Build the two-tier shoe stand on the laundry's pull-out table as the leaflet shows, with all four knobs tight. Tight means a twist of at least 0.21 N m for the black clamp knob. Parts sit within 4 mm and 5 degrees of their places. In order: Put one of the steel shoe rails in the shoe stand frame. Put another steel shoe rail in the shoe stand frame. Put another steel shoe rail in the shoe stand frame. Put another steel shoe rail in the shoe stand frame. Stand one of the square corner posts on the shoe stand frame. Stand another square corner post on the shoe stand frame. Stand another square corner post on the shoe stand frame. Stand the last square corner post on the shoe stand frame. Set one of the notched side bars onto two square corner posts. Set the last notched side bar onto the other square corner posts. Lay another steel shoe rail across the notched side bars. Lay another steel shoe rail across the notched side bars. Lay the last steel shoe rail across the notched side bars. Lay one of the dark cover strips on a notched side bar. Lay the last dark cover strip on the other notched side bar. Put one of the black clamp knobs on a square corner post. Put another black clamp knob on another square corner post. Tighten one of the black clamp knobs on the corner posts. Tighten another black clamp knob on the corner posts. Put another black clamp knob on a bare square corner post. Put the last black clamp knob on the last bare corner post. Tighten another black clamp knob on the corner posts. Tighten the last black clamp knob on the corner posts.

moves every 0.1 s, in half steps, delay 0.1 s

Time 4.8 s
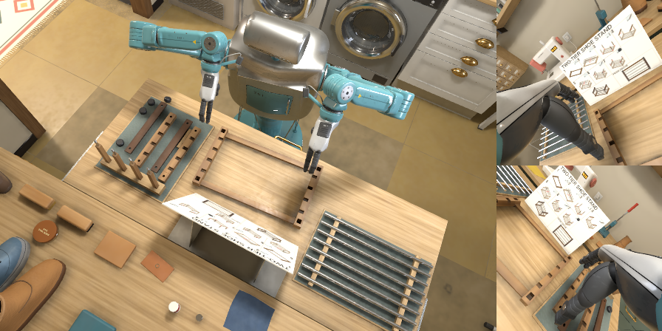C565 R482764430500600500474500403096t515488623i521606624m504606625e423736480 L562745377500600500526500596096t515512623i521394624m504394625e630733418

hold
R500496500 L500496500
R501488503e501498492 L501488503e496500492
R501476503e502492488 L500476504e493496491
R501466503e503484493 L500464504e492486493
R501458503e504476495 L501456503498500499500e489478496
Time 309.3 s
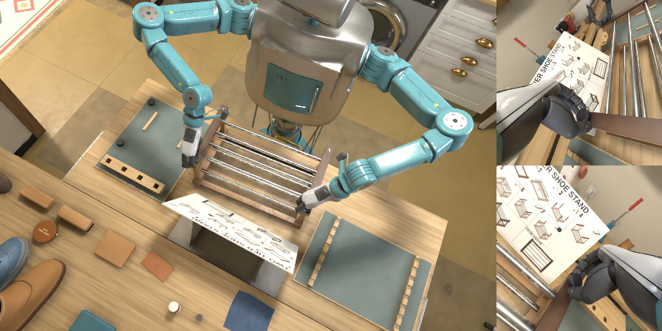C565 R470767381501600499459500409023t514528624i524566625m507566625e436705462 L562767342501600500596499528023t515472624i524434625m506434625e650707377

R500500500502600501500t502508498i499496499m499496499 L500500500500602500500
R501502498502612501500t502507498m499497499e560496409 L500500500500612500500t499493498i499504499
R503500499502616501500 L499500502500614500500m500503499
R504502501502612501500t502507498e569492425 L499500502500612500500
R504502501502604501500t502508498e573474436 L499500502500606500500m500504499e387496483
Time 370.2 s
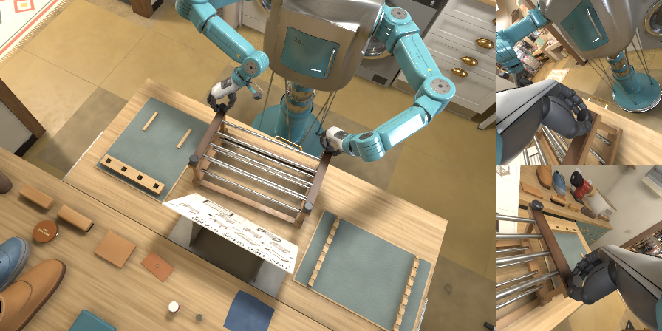C565 R492767432500600499400500499022t515529624i524566625m506566625e467701485 L584766393498600501550502414023t515472624i524434625m506433625e651716413

R500498500502552501500t500502500i500499500m500499500 L500500500499552497500t500499500i500501500m500501500
R502498501500506500500t499499500i500501500m500501500 L500500500499506497500t500501500i500499500m500499500
R501498503500456500500t500499500i500501500m500502500 L500500500499456497500t500501500i500499500m500498500
R501500503500418500500t500498500i500502500m500502500e466482540 L502500501499418497500t500502500i500498500m500498500e579494513
R499500502500398500500t500498500i500502500m500503500 L502500501498396499500t500502500i500497500m500497500
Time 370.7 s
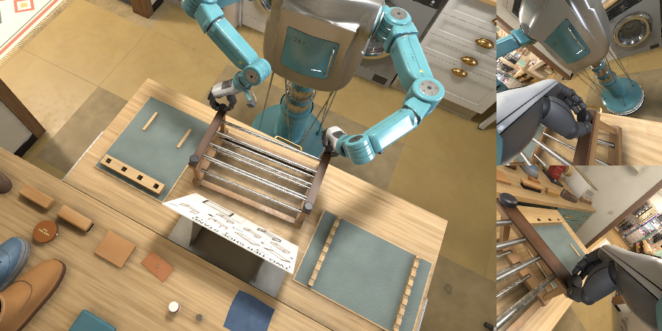C565 R492767432499600499400499501027t515526624i524568625m506568625e472694483 L584766393500600501549501413027t515474624i524433626m506431625e648716413

R499500502500390500500t500495500i500504500m500504500 L502500501498388499500t500505500i500495500m500495500e608488532
R499500502500386500500 L502500501500384500500m500496500
R499500502500388500500i500503500e440510591 L500498500499388502500m500498500
R499498502500400500500m500501500 L500498500499398502500e564470535
R499500502501412498500 L500500500499410502500
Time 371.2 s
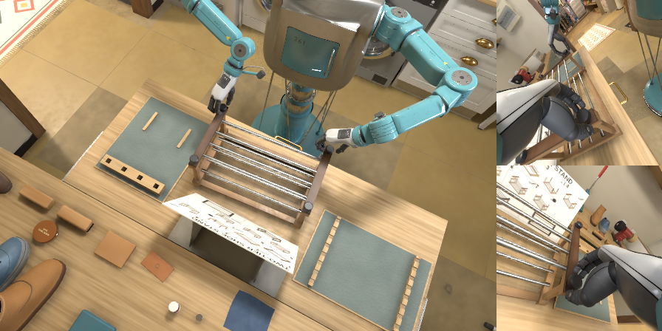C565 R492767433499600499444499417036t515522624i524572625m506572625e457695503 L585766393501600500600499493037t515479624i524428626m506427625e671711421

R498500499501418498500 L500500500499416502500e528466523
R498500499501420498500 L499500502499420502500
R498500499501420498500 L499498502499420502500
R496502500501424498500 L499500502499422502500e497502497
R496500499498426499500 L498498499499426502500
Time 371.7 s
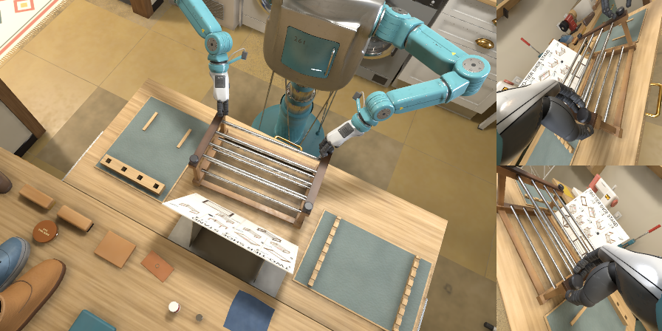C565 R492767433501600501513501401036t515521624i524573625m506573625e452699516 L585766394500600500579500561037t515479624i524428626m506427625e674706424

R499498497498428499500e488540508 L499498497499428502500
R499500497500426500500e488558498 L499498497499426502500
R496502499500422500500e494566483 L496500499500420500500e440482473
R498500499498416499500e500568466 L496500499500416500500
R500498500500406500500 L498498499500406500500
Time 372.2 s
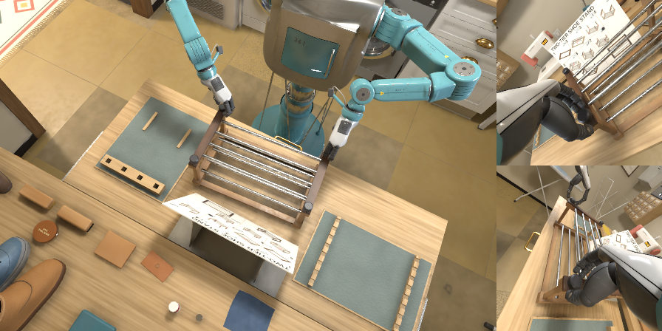C565 R491766432501600500573500432036t515521624i524573625m506573625e450712514 L584766393500600499522501598037t515479624i524428626m506427625e662703418

R502502501500394500500 L499502502500394500500e398490470
R501500496500386500500 L498500499501388498500
R501502498500386500500 L498502499501386498500e392488485
R501500498500390500500 L499502502501390498500e397458502
R502498501499396502500t500501500i500499500m500499500e558490413 L501498503501398498500t500498500i500502500m501501500e408450512
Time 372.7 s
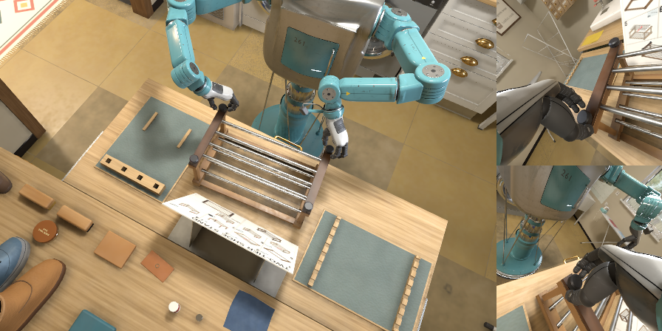C565 R491767432501600500599498513036t515521624i524573625m506573625e456718497 L584766393500600500438500579037t515479624i524428626m506427625e641702414

R502500501501428503500t500505500i500495500m500495500 L500498500500430500500t500494500i500506500m501505500e436466512
R501500498500468504500 L498498499500468500500i500506500
R498500499500492504500t500505500i500495500m500495500 Lt500495500i500505500m500505500
Rt500502500i499499500m500499500 Lt500498500m500501500
Rt501510498i499496499m500496498 Lt501491497i499506498m499503498
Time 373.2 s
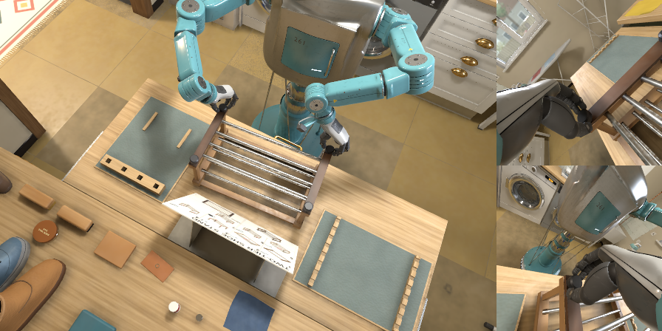C565 R492767432500600501585499553026t515526624i524567625m506567625e465716484 L584766393501600500412501547026t515474625i524434626m507432625e628694416

Rt502519495i499492498m500492497 Lt501482495i498509497m499507497
Rt502515495i499494498m500493497 Lt501482494i498509497
R502498501500512500500t502515496i499492499m500492498 L500500500500512500500t502481494i498511497m500508498
R501498503500546500500i499493498 L502500501500546500500
R499498502500582500500t501514496e452500565 L502500501500582500500
R499500502500604500500 L502500501500604500500t501483495m500507498e576484507
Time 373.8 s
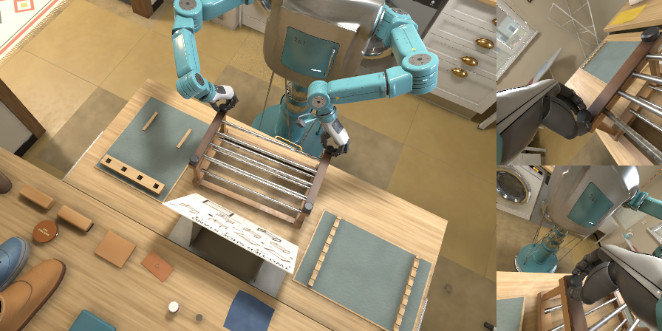C565 R492767432500600501594500534022t515528624i524565625m506566625e462717487 L584766393501600500424501565022t516472624i524434625m506434624e630694416

R499500502500612500500i499494499 L502500501500610500500t500485496i499510497m500506498
R499498502498616499500t503513497m500494498 L502500501500612500500t500486496i499509497m500505498e603498515
R499498502498612499500t503512497i499495499 L502500501500610500500t500487497i499508498
R500500500498600499500t502510498m500495499e479474573 L500500500502600501500t500488497m500504499
R500500500500590500500t502509498i499496499m500496499 L501500498502590501500i499507498
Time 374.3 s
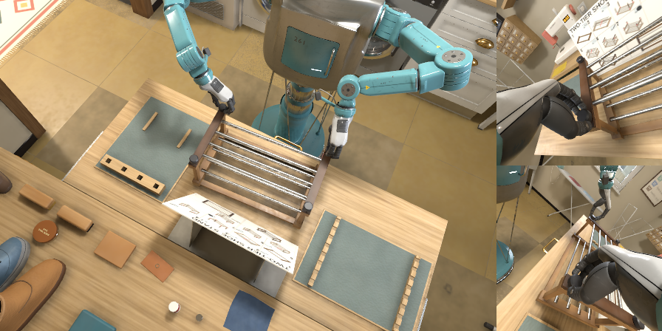C565 R492767432500600501575500434023t514528624i524566625m506566625e450713514 L584766393501600499521500598023t516472624i524434625m506434625e658694420

R502500501500586500500t502508498i499497499 L503500499501584503500t500489497
R501500503498584499500t502507498 L503502499501582503500t500490498m500503499e561518525
R501500503498582499500t502506499i500498500m500497499 L503502499502582501500t500491498
R502500501500578500500t502507499 L501500498500578500500i499506499
R503500499500576500500t502508498i499496499m500495498 L501500498500574500500e518520504
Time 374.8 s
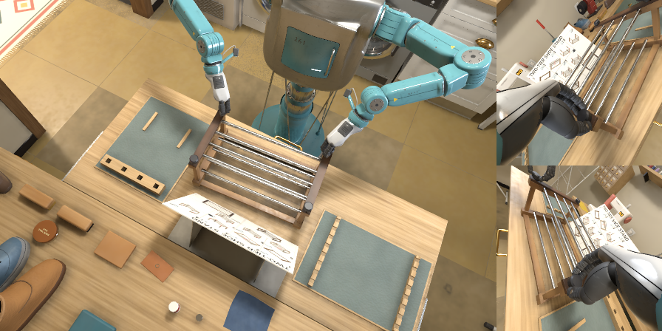C565 R492767433500600500517500401024t515528624i524566625m507566625e449709518 L584766393500600499578500563023t516472624i524434625m506434625e671697425

R500500500500574500500i499496499 L501502496502570501500e511546493
R500500500500576500500t501506499m499496499 L501502496502574501500e504568484
R501500498500582500500 L501502496500582500500t499492498
R503500499500588500500t501507498 L501500498500588500500t499493498m500502499e473566475
R500500500502598501500 L498502499500598500500i499505498
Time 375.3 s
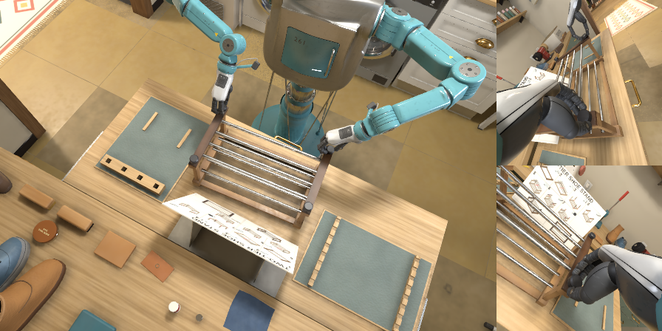C565 R492767432501600499442499418023t514528624i524566625m506566625e454706504 L584766393500600499600500491024t516473624i524435626m506434625e671711421

R500500500502608501500t502506498i500497499e553490405 L500502500500608500500
R500500500502614501500e563484406 L498500499500614500500t499491498i499505499
R502500501502614501500t502509498i499496499m500496498e575460415 L498500499501616498500t500486496i499508498m500505498
R502500501502608501500t502512498i499495499m500495498e578444429 L498500499501610498500t500484495i498510497m500506498e390498474
R500498500502598501500t502510498m500496498e572450446 L498500499501600498500t500487497i499508498m500505499
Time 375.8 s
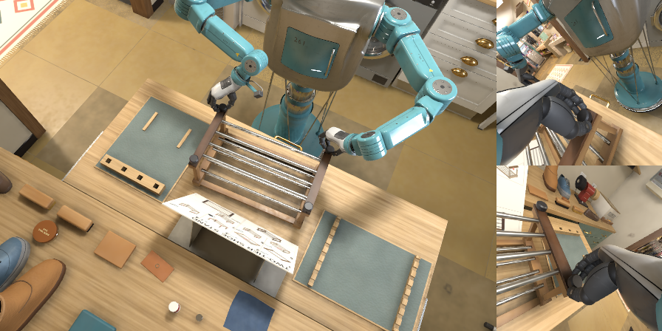C565 R492767432500600499400500503022t515528624i524566625m506565625e470699483 L584766393498600501548502412023t515472624i524435625m506434624e648717412

R500498500502564501500t500503499i500498499m500498499e549468467 L500500500499564497500t500496499i499503499m500502499
R500498500500522500500t500499500i500501500m500501500 L499500502499522497500t500501500i500499500m500499500
R500498500500470500500t500498500m500501500 L500500500499470497500t500502500i500498500m500498500
R502498501500428500500t501498500i500502500m500502500 L502500501499428497500t500502500i500498500m500498500e567498508
R501500503500402500500t500498500i500503500m500503500 L503500499499402497500t500502500i500498500m500498500
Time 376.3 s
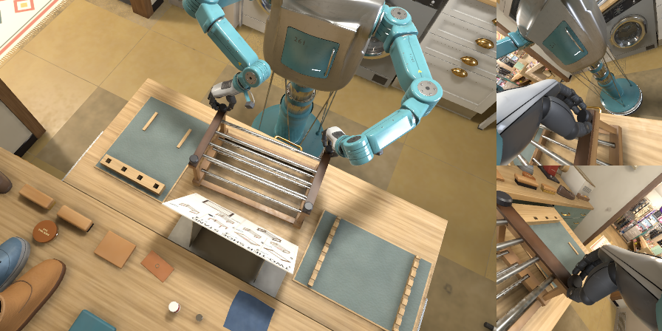C565 R492767432500600500401500515026t515526624i524567625m506567625e475694480 L584766393499600501537501407027t515474624i524432625m506432625e642716412

R499500502500390500500t500496500i500504500m500506500e447486568 L502500501500390500500t500504500i500495500m500496500e608490530
R499500502500386500500i500504500 L502498501499386502500t500504500m500496500
R499500502500388500500t500497500 L501498503499386502500
R499500502498398499500e443516590 L499500502499396502500m500499501e574476536
R498500499498408499500m501500500 L500500500499406502500
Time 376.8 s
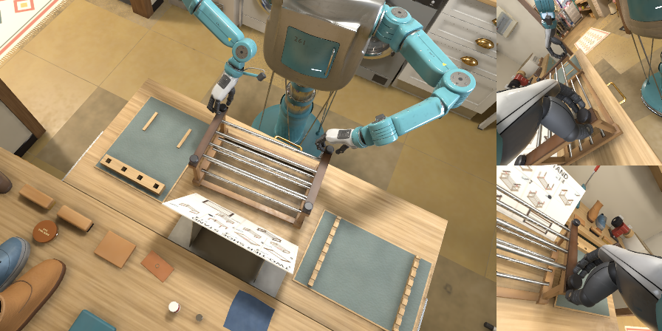C565 R492767432500600500433499426036t515522624i524572625m506573625e461693497 L584767393500600499598500479036t515478624i524427625m506427625e667714419

R500500500501414498500 L500500500499414502500
R500500500501418498500e472516562 L499498502499418502500e517468517
R497500501501422498500 L499498502502420501500
R496500500501424498500 L497498501502422501500e497498497
R496500499500426500500 L498502499499424502500
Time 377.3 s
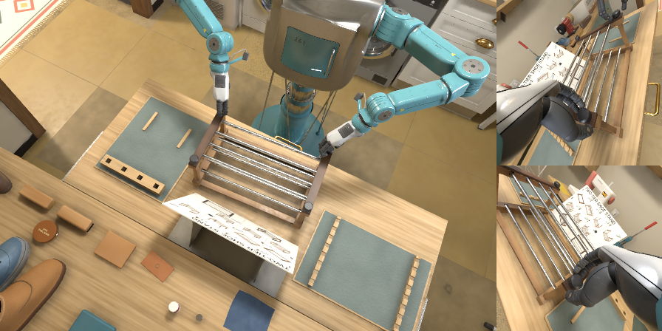C565 R492767433500600500502500400036t515521624i524572625m507573625e453697515 L585766393501600500586500552036t515478624i524427625m506427626e675706424

R497500497498428499500e490532509 L499500497497426501500
R499500497500428500500e487556501 L498498499499426502500e463486480
R498502499500422500500 L498498499500422500500
R500500500500416500500 L498498499500418500500
R501500498500410500500e504568455 L498500499500412500500
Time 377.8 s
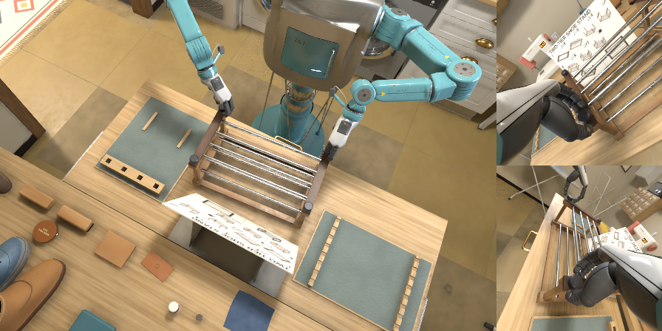C565 R491767432500600500570500429036t515521624i524572625m507573625e450708514 L584766393500600499526501597036t515478624i524427625m506427626e663705419

R501500498500398500500 L498502499500400500500
R497504501501390498500 L498502499500390500500e393492472
R501500498501384498500 L497502501501386498500e389480484
R503500499500388500500 L499502502501388498500e390462497
R503500499499394502500e557494410 L500500500501394498500e403454508
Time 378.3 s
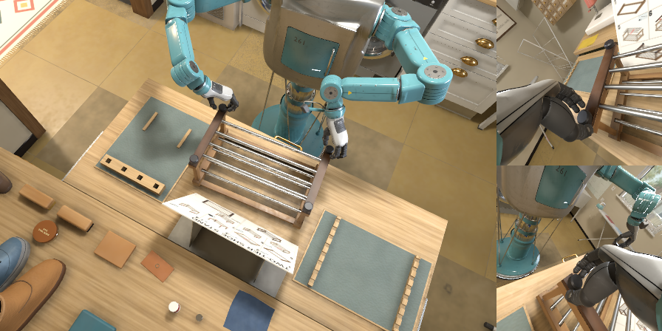C565 R492767432501600501598498517036t515521624i524572625m507573625e458717493 L584767393501600500436501577036t515478624i524427625m506427626e637700414

R501498498499416502500t501505500i500496500m500495500 L500498500500416500500t500496501i500505500m500505500e432464511
R501498498501456503500 L500498500500456500500
R500498500500486504500i500496500m500495500 Lt500495500i500505500m500506500
Rt500503500i500496500m500496500 Lm500502499
Rt500505499i499498500m500498499 Lt501488497i499506499m500505498
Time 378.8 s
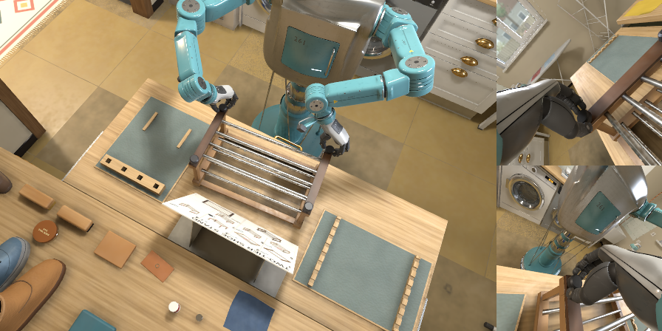C565 R492767432500600501585499553027t515526624i524567625m507567625e465716484 L584766393501600500412501547026t515474625i524433625m506433625e628696415

Rt501517495i499494498m499493497 L500500500500500500500t501481495i498509498m500508497
Rt503527490i498489496m499488494 Lt501481494i498509497m500509497
R500500500500504500500t503524491m499489495 L500500500500504500500i499509497m500510497
R500498500500536500500t503524492i499488497m500488496 L500500500500536500500t501484495m500509497
R499498502500574500500m500488496 L500498500500574500500t501485496i499508498m500508497
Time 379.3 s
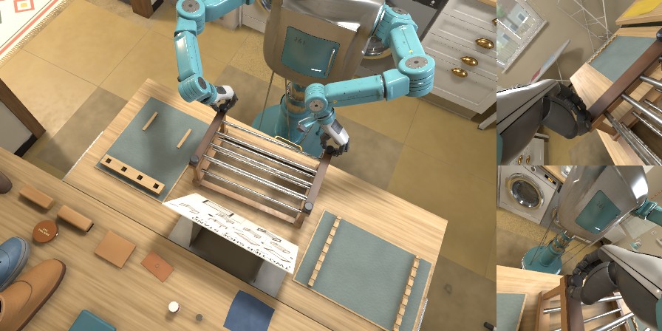C565 R492767432500600501589500545021t515530623i524566624m506566624e463716486 L584767393501600500417501555022t516472624i524435625m506434625e630696415

R499498502500600500500t502523492e444492586 L500498500500598500500t501486496
R499498502498610499500t502519494i498491498m499490497 L500500500500608500500i499507499m500507498e586484511
R500498500498614499500t502515495i498493498m499492497 L502500501500612500500t501487497i499506499m500506498
R500500500498614499500t502512497i499495499m500494498 L502500501500612500500t500488497i499505499
R500500500498604499500t501510498i499496499m500495499e476476576 L500500500500604500500t500489497m500505498e605518522
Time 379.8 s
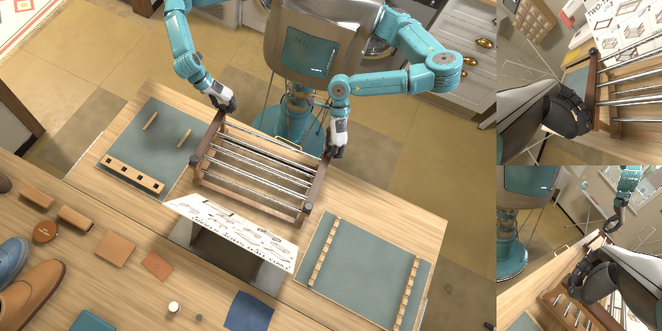C565 R491767432500600501588500452022t515529624i524566625m506566625e451714509 L584767393501600499498501600023t516472624i524434625m506434625e652694418

R500500500498594499500t501509498 L501500498502592501500t500491498i499504499m500504499
R499500502501586498500t501509498e494466538 L501500498502586501500t499492498m500503499e576518526
R502500501501582498500t501508498i500497499m500496498 L501500498502582501500t499493498i500503499
R502500501500580500500t501507498 L503502499502578501500
R502500501498578499500e501500498 L503502499502576501500e529506515
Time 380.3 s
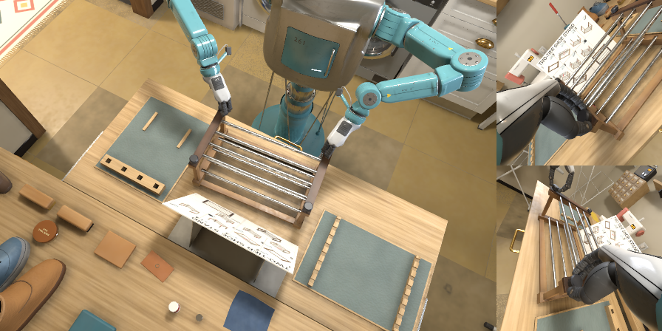C565 R492767433500600500529500404023t514528624i524566625m506567625e450706518 L584767393501600499569500572024t516473624i524434625m506434625e670699424

R500500500498576499500t502510498i499495499m500494498 L501500498502574501500t500491498i499504499m500504499
R500500500498574499500t503514496i499493498m500492497 L499500497500572500500t500488497i499506498m500506498e513532499
R501498498500574500500t503515496m499491497 L501500498500572500500t500487497m500507498e511562489
R501500498500580500500t503516496i499491498m499490497 L503500499500578500500
R501500498500584500500t502515496i498492498m499491497 L501500498502586501500e480552480
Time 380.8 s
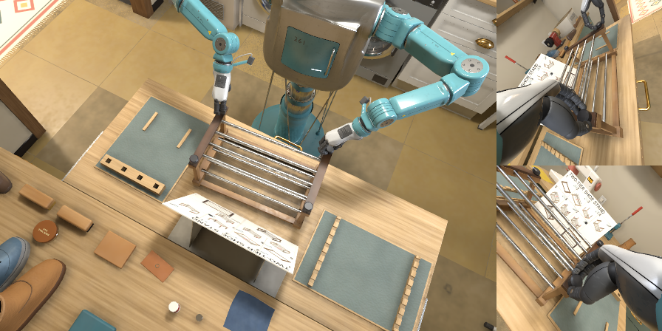C565 R492767432501600499469500405022t515529624i524566625m506566625e451706513 L584767393500600499598500521023t516472624i524434625m507434625e673705424

R500500500500594500500t502514496m500492497 L498500499502594501500
R500500500502604501500t502512497i499494499m500493498e550486406 L498500499500606500500t500489497m499506498
R503500499502612501500t502511497m500494498 L500500500500612500500
R503500499502614501500t501510498i499495499e565482413 L500500500500616500500t499490497i499505499m500505498
R502500501502612501500t501508498i499496499m500495499e572458427 L497500501500612500500
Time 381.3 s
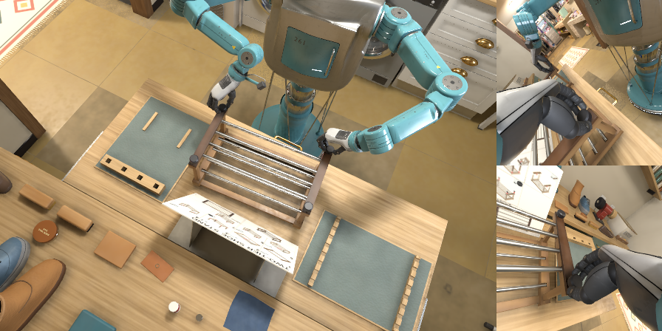C565 R492767432500600499403500476022t515528624i524566625m506566625e465703487 L584767393499600500570501428023t516472624i524434625m506434625e655715414

R500500500502606501500t501507498i499497499m500496499e574450440 L497500501500606500500
R500500500500580500500t501504499i500498499m500498499e554472458 L500500500499580497500t499495499i500502499m500502499
R502500501500540500500t500501500i501500500m500500499 L500500500499540497500t501500500i500500499m499500500
R501498503500496500500t500499500i500501500m500501500 L500500500499498497500t500501500i500499500m500499500
R501500503500460500500t500499500i500502500m500501500 L502500501499462497500t500501500i500499500m500499500
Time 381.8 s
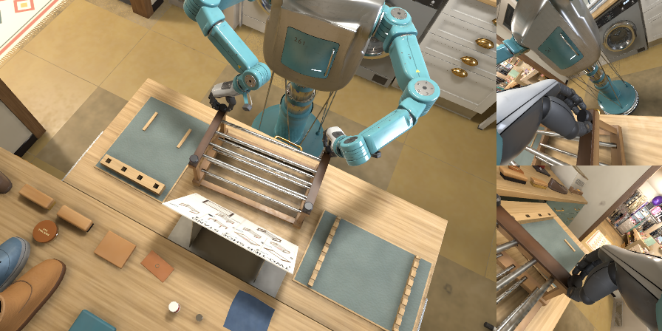C565 R492767432499600500405499531025t515527624i524566625m506567625e475696478 L584767393498600501522502402025t516474624i524433625m506434625e640716412

R500500500500430500500t500498500i499502500m500502500 L502500501499430497500t500502500i500498500m500498500e569494511
R500500500500406500500t500498500i500503500m500503500e459480551 L502500501498406499500t500503500i500497500m500497500
R499500502500390500500t500495500i500505500m500506500 L503500499500392500500t500505500i500496500m500495500
R499500502500386500500i500504500m500504500 L502498501500386500500t499504500
R499500502500392500500e439508588 L500498500499390502500i500498500e590482540
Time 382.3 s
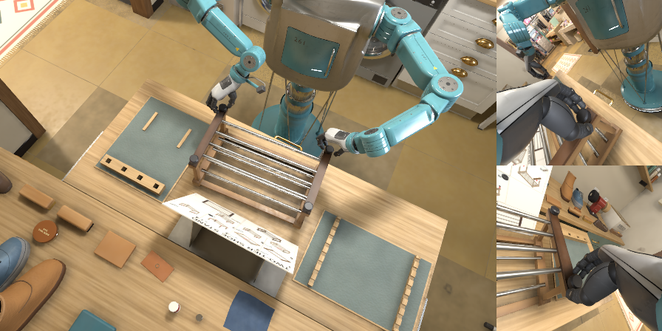C565 R492767432499600500410499456034t515523624i524572625m506572625e467693489 L584767393500600500582500443034t516478624i524429625m506429625e657715415

R500498500499400497500 L499500502499398502500
R500498500499408497500 L502500501499406502500
R498500499498414499500e464518574 L500500500499414502500e531462526
R497500501500420500500 L499498502499420502500
R497500501501422498500 L499498502501422503500e507480509
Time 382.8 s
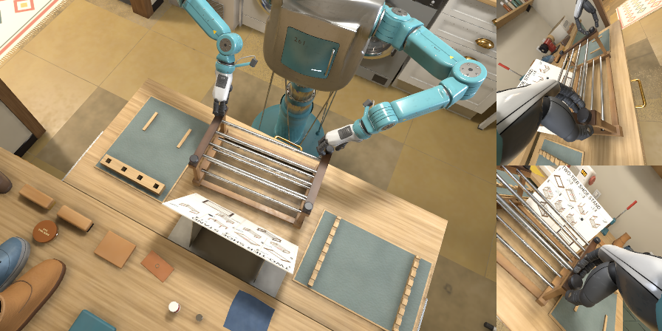C565 R492767433500600499475499403037t515521624i524573625m506573625e454697510 L584767393500600499597500526037t515479624i524428625m506427625e673709423

R498500499501426498500e489506534 L499500502501424503500e501510496
R497500497500428500500 L498500499500426500500e491530490
R497498497500430500500e490524509 L499498497498428499500e477530481
R498502499498430499500 L498500499499430502500
R498502499498434499500t500503500i500498500m500498500 L498498499499434502500t500498500i500501501m500502500
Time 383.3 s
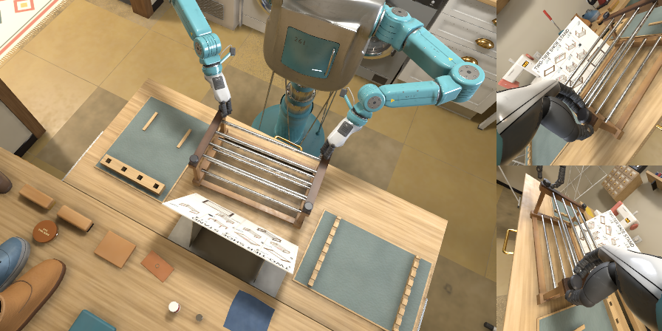C565 R492767432501600500545500411037t515521624i524573625m506573625e450703517 L584767393500600499555500583037t515479624i524428625m506427625e671711421

R500500500500456500500t500506500i500496500m500495500 L498500499500456500500t500495500i500503500m500505500
Ri500496500 L500502500500482500500i500504500
R502500501500496500500t500505500i500496500m500495500 Lt500496500i500505500m500505500
Rt501500500i500498500m500499500 Lt500496500i500504500
Rt501507499i500498500m500497499 L500500500t500494499i499502500m500503499
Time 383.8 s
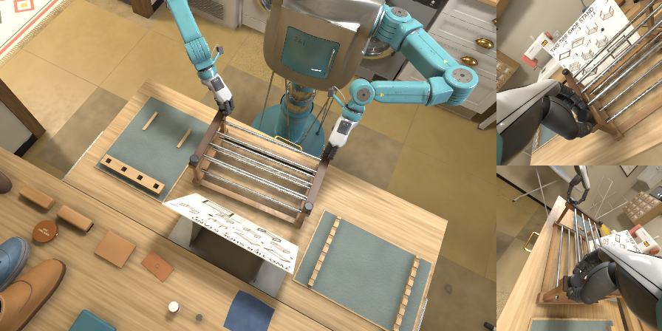C565 R492767432501600500561499421026t515526624i524568625m506568625e450706516 L584767393500600499538501593026t515474624i524433625m506433625e667711419

Rt502516495i499494498m500493497 Lt501483495i498507498m500508497
R500500500t501512497i499496499m500495498 Lt502473491i498512496m500512495
R500498500500512500500i499496499m500495498 L500500500500512500500t502478493i499510497m500510496
R500498500500538500500t500511497i499495499m500494498 L501500498500538500500i499511497m500511496
R500500500500558500500t501512497 L501498498500558500500t501481494i499509497m500510496
R502500501500568500500t501514496i499493498m500492497e500492506 L503500499500568500500t501483495i499508498m500508497e533500519
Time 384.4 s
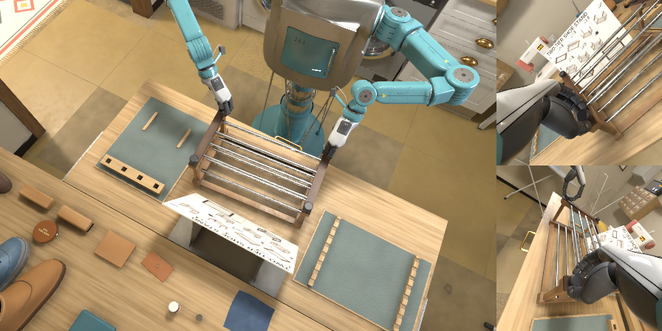C565 R492767433501600500547499412023t515529624i523567625m507567625e450703518 L584767393500600500553500585022t516472624i524434625m506435625e671712422

R502500501502570501500t502515495i499492498m499491497e496518499 L500500500500572500500t500485496i498507499
R500500500500574500500t503517495i499491498m499490497e496532488 L500500500500574500500t500487497i499506499m500506498
R501498498500580500500e500526472 L503500499500578500500t500488497
R501498498500584500500t502516495i499492498m500491497 L503500499500582500500t500490497i499505498m500505498
R501498498500586500500t502515495i499493498m500492497 L501500498500586500500t500492498i499504499m500504499e480510486
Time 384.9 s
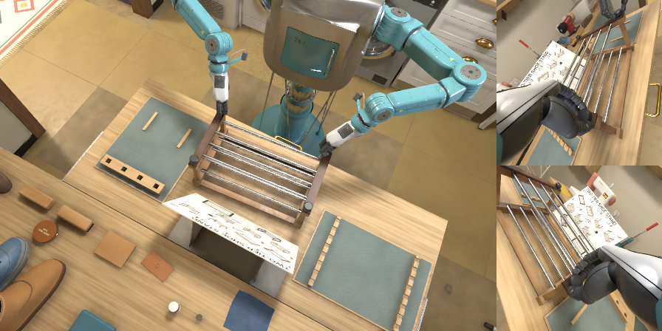C565 R492767432501600500482500402022t515529624i524566625m506566625e451708512 L584767393500600500594500534023t516472624i524434625m507435625e675712424

R501498498500588500500t502513497i499494499m500493498 L500500500500588500500
R501500498500592500500t502512497i499495499m500494498 L498500499499592502500t499490498i499505499e451516471
R501500498502602501500e549478409 L498500499500602500500m499505498
R500500500502610501500t501511497i499496499m500495498 L499500497500610500500
R501500498502614501500t501509498e572470412 L499502497500614500500t499491498
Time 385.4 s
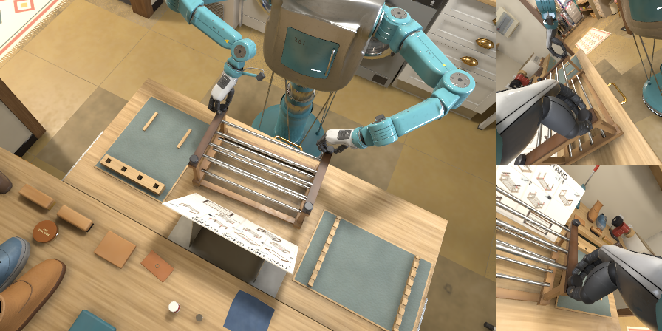C565 R492767432500600499414500448022t515529624i524566625m506566625e461704491 L584767393500600500588500452023t517472624i524433625m506434625e660716416

R502500501502610501500i499497499m500496499e577448426 L498502499500612500500
R500498500502596501500t502508498e570448445 L500500500500596500500t498493498i500505499m501504499
R500498500502576501500t502506498i500498499m500497499 L500500500499574497500t498495498i500504499m500503499
R500498500500544500500t501502500i500499500m500499500e524492481 L500500500499544497500t499498500i500501500m500501500
R500500500500508500500t501500500i500501500m500501500 L500500500499516497500t500501500i499500500m499500500
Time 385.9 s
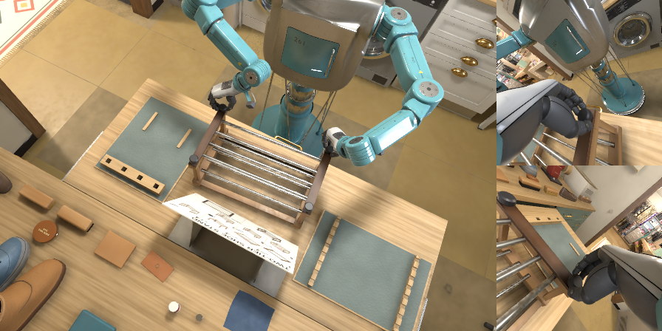C565 R492767432499600500403499525023t513528624i524566625m506566625e474697479 L584767393498600501528502404023t517472624i524433625m506435625e641717412

R500498500500458500500t501499500 L502500501499492497500t500501500i500499500m500498500
R499500502500418500500t501498500i500502500m500502500 L500500500498476499500t500502500i500498500m500497500
R499500504500396500500t501498500i500503500m500503500e453484557 L500500500500464500500t500502500i500497500m500497500
R499500502500388500500t500494500i500506500m500506500 L499500502500454500500t500506500i500495500m500494500
R499500502500386500500t501494500e438498586 L499500502500450500500t499506500m500494500e550494508
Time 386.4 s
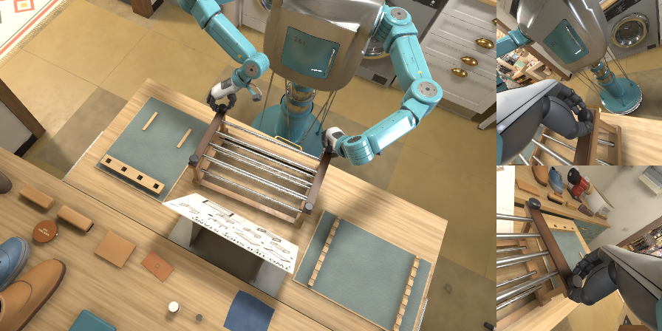C565 R492767432499600499404499472029t514525624i524570625m506570625e466694489 L584767393499600501539501408030t517475624i524429626m505431625e646718412

R499500502501386498500 L500500500500450500500m501496500
R499500502501386498500e440516602 L500500500500450500500t499502500m501498500
R497500501499388497500m500501500 L500500500499450502500t499501500
R498500499499398497500 L502500501499454502500
R498500499501410498500 L502500501500460500500
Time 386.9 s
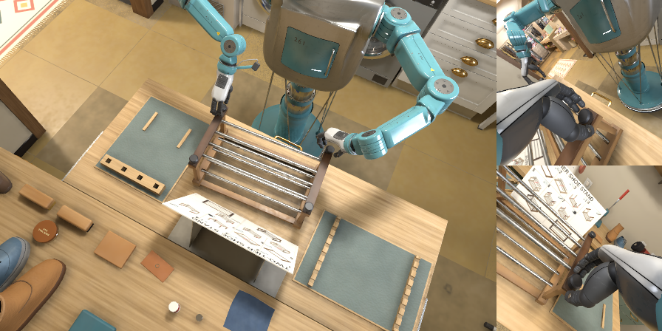C565 R492767433500600500465500406039t515520624i524574625m506574625e454697509 L584767393499600500573500432039t516480624i524426626m506426625e656717415

R498500499501416498500e489506534 L500500500500464500500
R497500497499422497500 L500500500500466500500
R497500497498428499500e492530505 L500500500501468503500
R497500497498428499500e488556498 L500500500499468502500e524490511
R498500499500422500500e491570484 L500500500500464500500e515490506
